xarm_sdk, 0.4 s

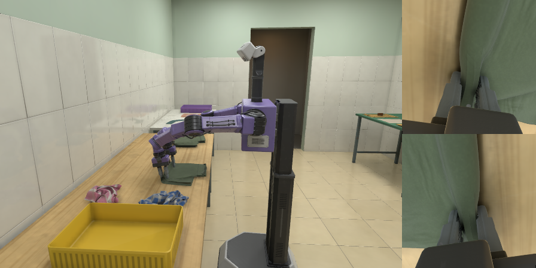R 569 -51 19, -17 0 -99, 98 6 -17, 23. L 563 131 18, -17 -1 -99, -98 -6 17, 23. Base. Camera 151 1480 616, 14 -96 -24, -99 -14 -1
right.set_servo_cartesian([568.7, -51.3, 19.3, -170.1, -0.4, 93.5])
right.set_gripper_position(208)
left.set_servo_cartesian([562.5, 130.6, 18.5, 170.1, 0.0, -86.3])
left.set_gripper_position(205)
base.move(0.0, 0.0, 0.0)

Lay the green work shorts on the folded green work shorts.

right.set_servo_cartesian([561.3, -52.8, 18.0, -170.1, -0.4, 93.5])
right.set_gripper_position(89)
left.set_servo_cartesian([554.7, 130.4, 16.1, 170.0, 0.3, -86.2])
left.set_gripper_position(85)
base.move(-0.2, 0.0, 0.0)
